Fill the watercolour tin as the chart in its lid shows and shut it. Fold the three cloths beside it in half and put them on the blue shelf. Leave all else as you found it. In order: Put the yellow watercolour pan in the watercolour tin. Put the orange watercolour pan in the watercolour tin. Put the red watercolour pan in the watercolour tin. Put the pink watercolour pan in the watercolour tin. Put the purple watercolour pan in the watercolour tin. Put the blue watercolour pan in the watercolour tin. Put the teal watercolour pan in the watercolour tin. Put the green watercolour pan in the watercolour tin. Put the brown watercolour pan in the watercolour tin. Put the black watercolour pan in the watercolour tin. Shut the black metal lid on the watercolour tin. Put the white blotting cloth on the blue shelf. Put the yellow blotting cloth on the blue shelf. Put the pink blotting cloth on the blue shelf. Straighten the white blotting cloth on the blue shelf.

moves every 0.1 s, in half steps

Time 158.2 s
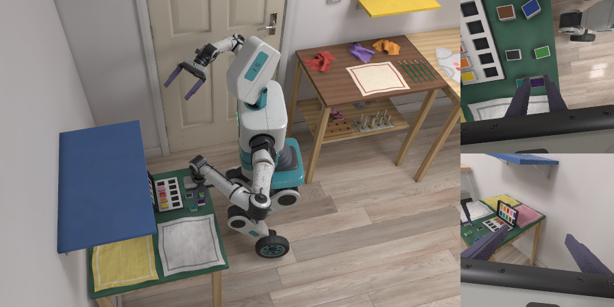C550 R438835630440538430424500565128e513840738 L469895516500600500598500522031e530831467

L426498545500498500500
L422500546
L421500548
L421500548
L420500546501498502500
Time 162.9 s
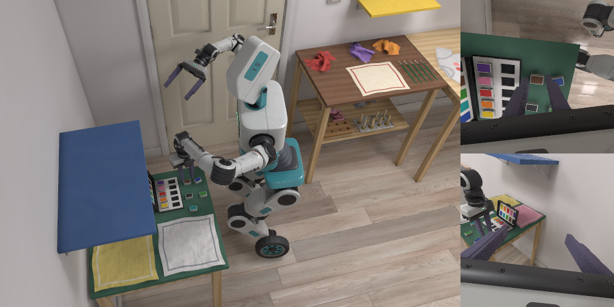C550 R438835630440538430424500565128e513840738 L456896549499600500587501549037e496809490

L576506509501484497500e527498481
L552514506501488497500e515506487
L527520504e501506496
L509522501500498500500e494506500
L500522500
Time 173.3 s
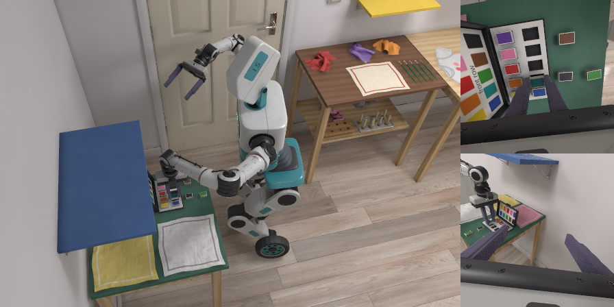C550 R438835630440538430424500565128e513840738 L440898524500600500597500524031e501817482

L500506500
hold
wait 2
L500502500
L500504500
L500506500
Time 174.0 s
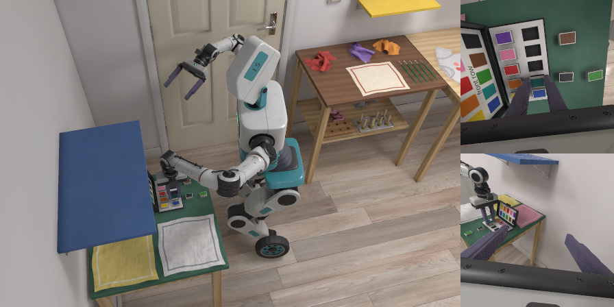C550 R438835630440538430424500565128e513840738 L440899524500600500597500524031e501817482

L500506500
L500506500
L500506500
L500508500
L500510500
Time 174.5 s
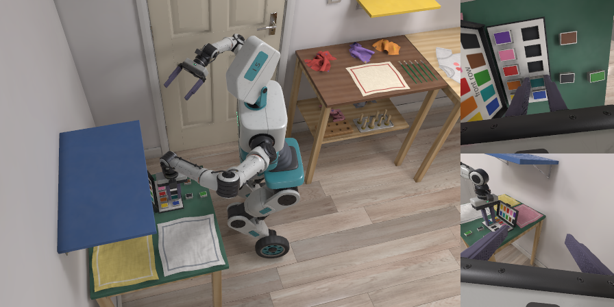C550 R438835630440538430424500565128e513840738 L440901524500600500597500524031e501818482

hold
hold
L500502500
L500500500500500500506
hold
hold
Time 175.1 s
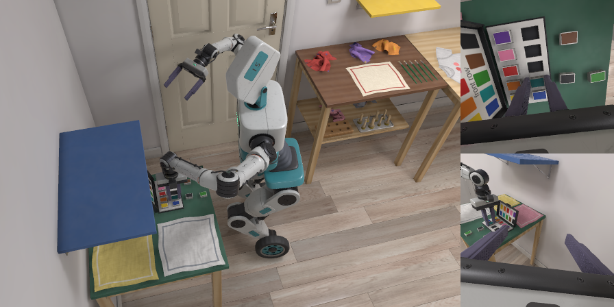C550 R438835630440538430424500565128e513840738 L440901524500600500597500524037e501818482

hold
hold
hold
L500490500
L504480501
L520478504500498500500
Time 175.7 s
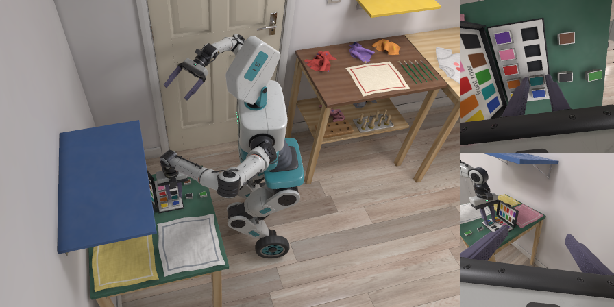C550 R438835630440538430424500565128e513840738 L441898524500600500597500524037e502817482

L543480509500496500500
L571488513500494500500
L591496515499492498500
L598498517499492498500
L594500518501492497500
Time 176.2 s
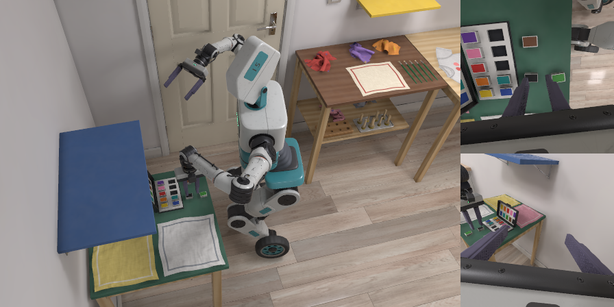C550 R438835630440538430424500565128e513840738 L463896528499600500595501531037e514818476

L576506514501494497500
L553514508
L528520504499498498500
L509524501
L500522500
